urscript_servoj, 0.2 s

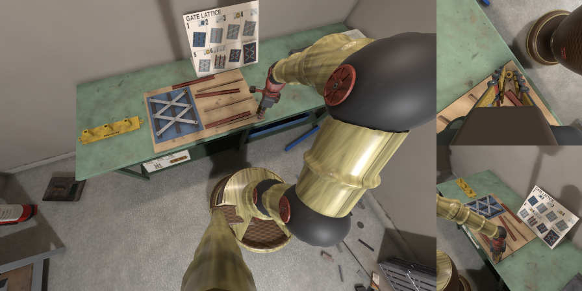R joints 9 -9 38 106 -1 44 100, 463 -69 32, 1 -1 -100, -95 31 -1, 18. Torso joints 29. Base. Camera 30 188 714, 36 -2 -93, -6 -100 0
servoj([0.1532, -0.1491, 0.6648, 1.8461, -0.0139, 0.7673, 1.7478])
rq_move(221)
set_torso([0.029])
set_base([0.000, 0.000, 0.0000])

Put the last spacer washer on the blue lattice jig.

servoj([0.1521, -0.1701, 0.6447, 1.8483, -0.0137, 0.8016, 1.7442])
rq_move(232)
